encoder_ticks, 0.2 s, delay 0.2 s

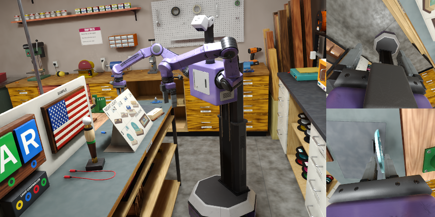R joints 138 27 -10 69 7 -76 135, 556 -493 147, -1 0 -100, 74 -68 0, 22. L joints 156 33 35 109 -17 -87 67, 453 191 239, 0 0 -100, 0 -100 0, 94. Torso joints 769. Base. Camera 1063 1565 718, -36 -88 -32, -91 41 -10
3618,2354,1939,2835,2128,1181,3580,22,3825,2427,2445,3287,1856,1059,2806,94,769,0,0,2048

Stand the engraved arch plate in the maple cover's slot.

3615,2354,1939,2838,2126,1189,3577,22,3824,2427,2445,3287,1856,1059,2806,94,769,0,0,2048
